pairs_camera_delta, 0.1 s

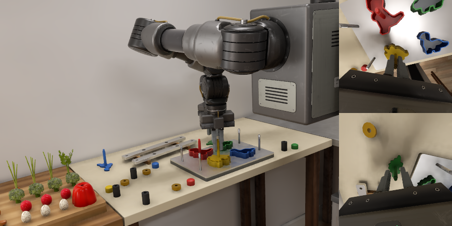R 183 80 1522, 8 97 24, 84 6 -54, 28. L 167 115 1253, 8 97 25, 100 -9 3, 9. Base. Camera 1347, -8 -97 -24

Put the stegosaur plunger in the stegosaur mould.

R: position x=+0 y=+3 z=+1 rotation rx=+0.1 ry=+0.0 rz=+0.0 grip=-21 | L: position x=+1 y=+4 z=+1 rotation rx=-0.1 ry=+0.0 rz=+0.0 grip=-3 | base forward=+0 left=+0 turn_left=+0.0
